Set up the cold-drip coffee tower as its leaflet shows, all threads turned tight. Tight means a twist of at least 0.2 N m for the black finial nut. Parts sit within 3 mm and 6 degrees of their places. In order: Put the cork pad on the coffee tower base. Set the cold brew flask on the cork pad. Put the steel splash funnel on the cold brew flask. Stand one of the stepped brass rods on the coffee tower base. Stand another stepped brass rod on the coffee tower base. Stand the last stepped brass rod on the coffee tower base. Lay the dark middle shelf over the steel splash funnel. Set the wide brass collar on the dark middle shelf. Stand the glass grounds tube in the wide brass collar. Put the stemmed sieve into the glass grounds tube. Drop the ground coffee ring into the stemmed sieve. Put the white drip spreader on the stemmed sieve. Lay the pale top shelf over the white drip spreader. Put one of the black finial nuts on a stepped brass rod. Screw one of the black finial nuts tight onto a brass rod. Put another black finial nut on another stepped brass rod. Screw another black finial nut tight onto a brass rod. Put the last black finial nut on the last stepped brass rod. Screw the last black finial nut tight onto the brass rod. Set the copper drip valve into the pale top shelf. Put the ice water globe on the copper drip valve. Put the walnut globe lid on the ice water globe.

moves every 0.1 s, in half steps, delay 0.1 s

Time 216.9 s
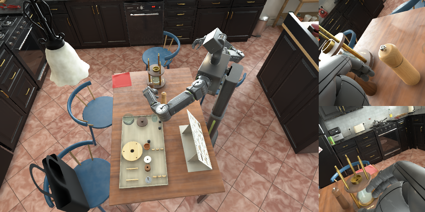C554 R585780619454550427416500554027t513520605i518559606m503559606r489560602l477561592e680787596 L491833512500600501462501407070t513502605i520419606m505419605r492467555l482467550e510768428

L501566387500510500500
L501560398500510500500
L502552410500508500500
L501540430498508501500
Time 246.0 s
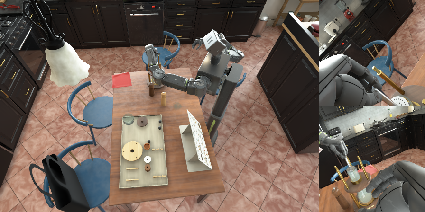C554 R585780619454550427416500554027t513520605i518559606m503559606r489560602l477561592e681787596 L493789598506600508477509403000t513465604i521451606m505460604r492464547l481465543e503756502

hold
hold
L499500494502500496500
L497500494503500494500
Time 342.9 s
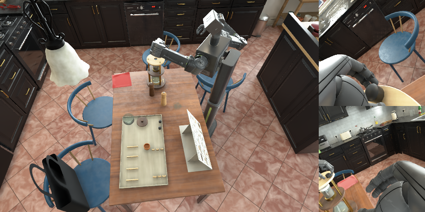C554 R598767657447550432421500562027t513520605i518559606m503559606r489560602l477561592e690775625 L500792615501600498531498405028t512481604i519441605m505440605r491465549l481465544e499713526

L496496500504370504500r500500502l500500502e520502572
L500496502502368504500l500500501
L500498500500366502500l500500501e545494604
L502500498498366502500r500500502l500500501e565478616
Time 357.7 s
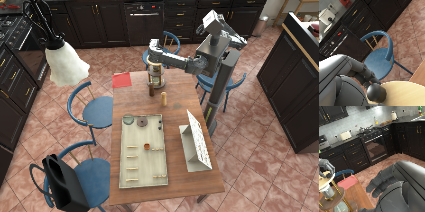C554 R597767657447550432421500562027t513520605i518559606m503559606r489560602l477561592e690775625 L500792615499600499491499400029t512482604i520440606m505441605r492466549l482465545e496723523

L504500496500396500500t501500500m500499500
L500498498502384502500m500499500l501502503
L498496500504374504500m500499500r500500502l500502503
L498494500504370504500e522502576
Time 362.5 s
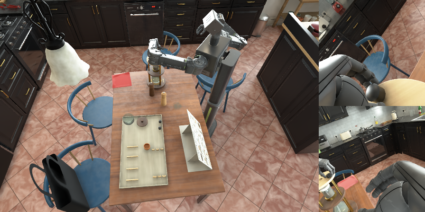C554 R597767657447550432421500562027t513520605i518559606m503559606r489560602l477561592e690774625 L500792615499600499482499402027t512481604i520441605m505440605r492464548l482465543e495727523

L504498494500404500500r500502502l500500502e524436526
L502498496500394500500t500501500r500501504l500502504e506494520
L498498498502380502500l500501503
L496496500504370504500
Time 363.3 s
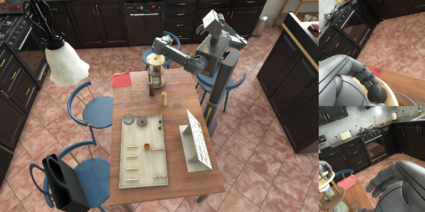C554 R597767657447550432421500562027t513520605i518559606m503559606r489560602l477561592e690774625 L500792615501600500594499465029t512482604i520440605m505440605r492466553l481466548e502715538

L502498496498386502500e571480602
L504496496498428502500
hold
L502498494498490500500
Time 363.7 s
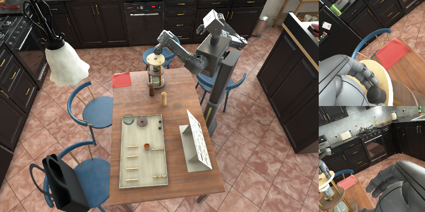C554 R598767658447550432421500562027t513520605i518559606m503559606r489560602l477561592e690774625 L500792615500600500597500524029t512482604i520440605m505440605r492466555l482467550e513711554

hold
hold
Lt500495500i500505500m500505500
L502498498500502500500
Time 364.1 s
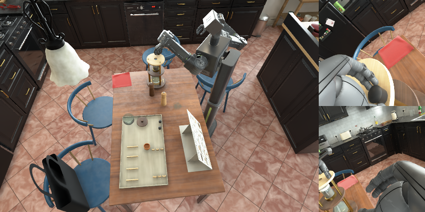C554 R597767657447550432421500562027t513520605i518559606m503559606r489560602l477561592e690774625 L500792615500600500597500526029t512482604i520440605m505440605r492466555l482467550e514711555

L500498498500508500500i500505500m500505500
L500498496500520500500i500501500m500501500
L500500496500556500500t502485496i499506498m500506498r500500499l500500499e486482468
L500500496502594500500t503478493i499509497m499508496r500500497l500500498e464486436
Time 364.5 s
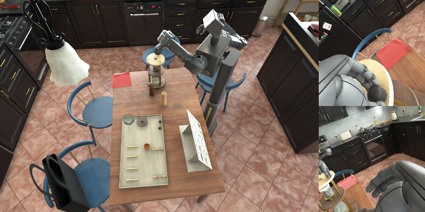C554 R597767657446550432421500562027t513520605i518559606m503559606r489560602l477561592e690774625 L500792615500600499598500519021t512478604i520444605m505445605r492466555l482467550e513711554

L502500496502622498500t502485495i499507498m500506497l501500498e437512402
L502498494502634498500t501483495i499511497m500508497l501500498
L500498494502638500500t500483494r500500498l501500498
L500498496502636500500t500481493i499512496m500509497r500500498l500500498
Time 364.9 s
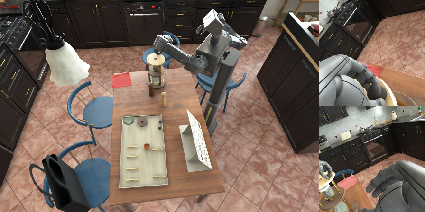C554 R597767657446550432421500562027t513520605i518559606m503559606r489560602l477561592e690774625 L500792615501600499587499450017t514475604i520444605m505446604r492466552l483467547e505711541

L502498496502628500500m499508497r500500498l500500498e469522422
L502498496502616500500t500483494i498510497m499507497r500500498l500500498e478526442
L500498498502608500500t500486496i498508498m499506498r500500498
L498498500502602500500t500487496r500500498l500499498e472580458
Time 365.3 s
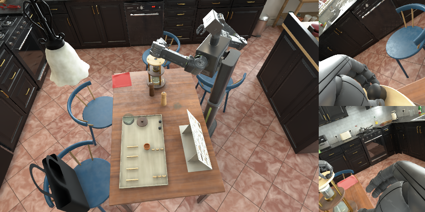C554 R597767657446550432421500562027t513520605i518559606m503559606r489560602l477561592e690774625 L500792615500600498529498404017t513475604i520445605m505447604r492466550l482467545e499714527

L498498500504600498500t500488496i499508498m500505498e470616466
L496498496502606498500t499489497m500504499r499499499
L498498494502620496500t499490497i500507498l500499499
L502498496502630496500r500499499
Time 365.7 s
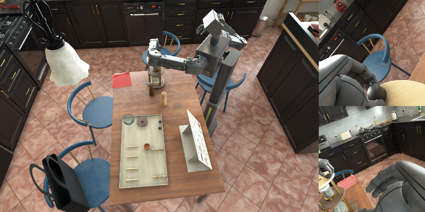C554 R597767657447550432421500562027t513520605i518559606m503559606r489560602l477561592e690775625 L499792615498600498468498405018t513476604i519445605m505447605r492466548l482466543e494730522

L504500498502636496500r500499499e521550592
L504498498502610496500
L504496498502566498500i499506499r500499499e518498560
hold
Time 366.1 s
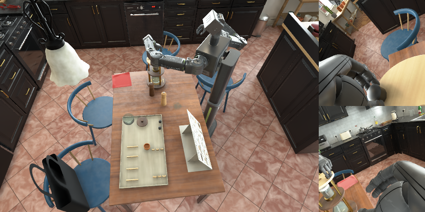C554 R597767657447550432421500562027t513520605i518559606m503559606r489560602l477561592e690775625 L500792615500600500413500450018t512476604i520445605m505446605r492465547l482465543e497740533

hold
L502498494
Lt500491498m501503499
Lt500492498
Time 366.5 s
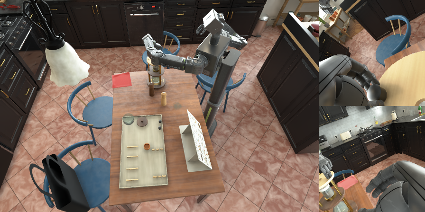C554 R597767657447550432421500562027t513520605i518559606m503559606r489560602l477561592e690774625 L500792615500600501410500456018t512476604i520445605m505446605r492464547l482465543e498740536

Li499505499
L500498496500490500500t500496499i500502499m500501499
L500498496500476500500t500499500i500499500m499500500
L500498496500444500500t500501500i500499500m499499500
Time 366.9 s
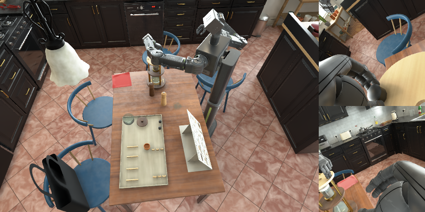C554 R597767657447550432421500562027t513520605i518559606m503559606r489560602l477561592e690774625 L500792615500600500412500453019t512477604i520445605m506446605r492464547l482465543e498740536

Re500500504 L500498496500410500500t500502500i500498500m499499500e482472430
L500498496500384500500t501502500i500498500m500498500
L502498496502374500500t501503500i500496500m500497500e494418440
L504498496504378500500m500496500
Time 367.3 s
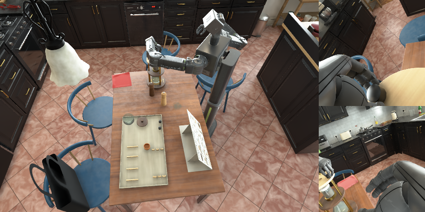C554 R597767657447550432421500562027t513520605i518559606m503559606r489560602l477561592e690774625 L499792615499600498448498414024t512479604i520442605m505443605r492464547l482465543e495735526

L504496496504390500500m500498500e520390500
L506498496502402498500m500498500r500500503l500500502e520422510
L506498496502400498500r500501503l500501502e508478510
L502498498502386500500t501501500r500502506l500502505
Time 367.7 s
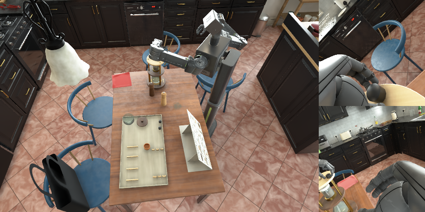C554 R598767657447550432421500562027t513520605i518559606m503559606r489560602l477561592e690774625 L500792615500600498511498401029t512481604i520439606m505440605r492464548l482465544e497719524

L496496498504372502500r500501504l500501503
L496494500504366504500
L500496500502364504500r500500502l500500501e531490594
L502498500500364502500l500500501e551468614
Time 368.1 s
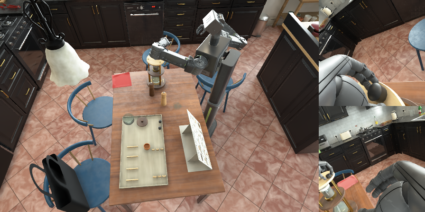C554 R597767657447550432421500562027t513520605i518559606m503559606r489560602l477561592e690774626 L500792615501600500576499435030t513482604i520439606m505440605r492466553l482467547e498720529

L502498498498364502500r500500502e573450626
L502498496498366502500r500500502l501500502e589450627
L502496496498394502500e577466600
L502494496498436502500
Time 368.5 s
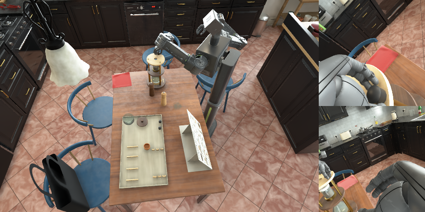C554 R598767657447550432421500562027t513520605i518559606m503559606r489560602l477561592e690774625 L500792615501600500600499509030t513482604i520439606m505440605r492466555l482467549e508713549

L502496496l500500501
hold
hold
Li500501500m501501500
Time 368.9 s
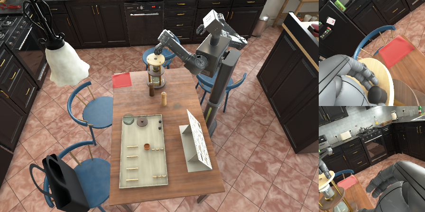C554 R597767657447550432421500562027t513520605i518559606m503559606r489560602l477561592e690774625 L500792615500600500596500528030t513482604i520439606m505440605r492466556l482467550e514711555

Lt500496500i500506500m501505500
L502498498500502500500
L502498496500508500500t500496500m500504500
L500498496500520500500t500499500m500501500
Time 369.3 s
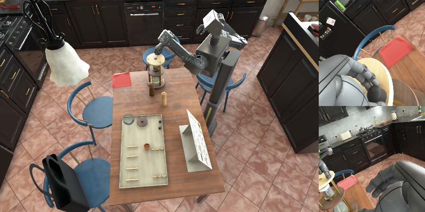C554 R598767657447550432421500562027t513520605i518559606m503559606r489560602l477561592e690774625 L500792615500600500596500527023t513479604i520444606m506444605r492466556l482467550e514711556

L500500496500556500500t501488497i499507498m499506498r500500499l500500499
L500500496500594500500t502477492i498512496m499511495r500500497l500500498e462488436
L502500496500622500500t502474490i498513495m499513494e435514402
L502498494502632500500t501478492i498511496m500511495l501500498
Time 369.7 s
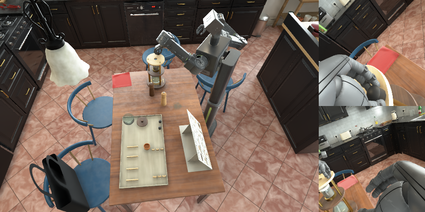C554 R598767657447550432421500562027t513520605i518559606m503559606r489560602l477561592e690774625 L500792615500600499600500490018t514476604i520446605m505446605r492466554l482467549e512709551

L502498494502636498500t500479493m500511496r500500498l501500498
L502498494502636498500t499481493i499510497m500510496r500500498e461512404
L502498496502628498500t499483495i499508498m500508497r500500498l500500498e469520420
L502498496502620500500t498486496i499507498m500506498r500500498l500500498e476524438
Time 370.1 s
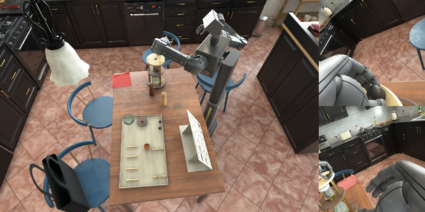C554 R597767657447550432421500562027t513520605i518559606m503559606r489560602l477561592e690774625 L500792615500600498562499421017t514476604i520447605m505446605r492466551l483467547e501712533

L500500496502610500500t497489497i499506499r500500498
L498498498504602500500t497491498i499505499m500504499r500500498l500500498
L496498500504596498500t497492498i500504499r500500498
L496498498502602498500t497493498i500503499m500503499r499499498l500499499
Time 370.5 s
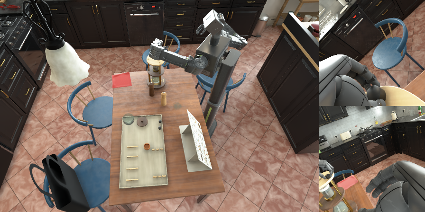C554 R598767657446550432421500562027t513520605i518559606m503559606r489560602l477561592e690774625 L500792615499600498501498400018t514477604i520447605m505446605r492466549l482467544e497717524

L498500496502618498500t497494498m500503499e488606512
L500500496502630496500t497495498i499502499m500502499
L502498498502636496500t496496499r500499501
L504498498502610496500t495493498i499505498m500504498e521544580
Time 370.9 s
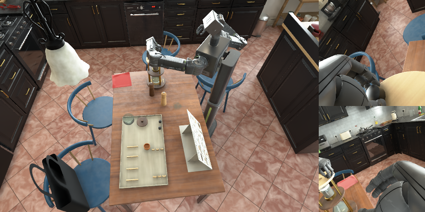C554 R597767657446550432421500562027t513520605i518559606m503559606r489560602l477561592e690775626 L499792615498600499437498422019t514477604i520445605m505445605r491465548l482466544e495734525

L504498498502566496500t498488497i499509498m500506498r500499500
Lt500485496i499512497m500506498l500499500
Lt500490497i499510498m500503499r500499499l500499499
Lt500489497m500503499
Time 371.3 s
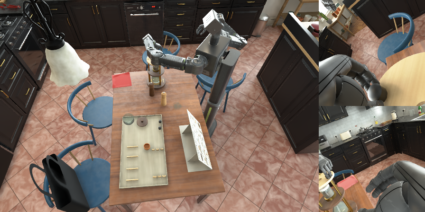C554 R597767657447550432421500562027t513520605i518559606m503559606r489560602l477561592e690774625 L500792615500600500412500452017t511476604i520444606m505448604r492464548l482465544e497740535

Lt500490497i499508498r500500499
Lt500491498r500500499
L502498494500490500500t500495499i499504499m500501500
L502498492500476500500t500501500i499500500m500500499r500500501
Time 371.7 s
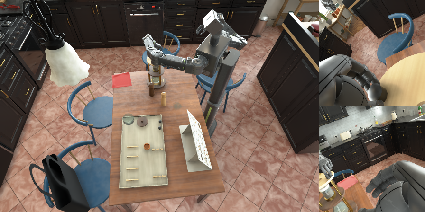C554 R597767657447550432421500562027t513520605i518559606m503559606r489560602l477561592e690774625 L500792615500600500412500452018t511476604i520444606m505447605r492464547l482465543e497740536

L502498492500448500500i500499500m500499500r500500501
Re500500502 L502498494500418500500t500502500i500498500m500498500e484470436
L504498496502396500500t501502500i501497500m500498500
L504498496502386500500t501503500i500496500m500497500
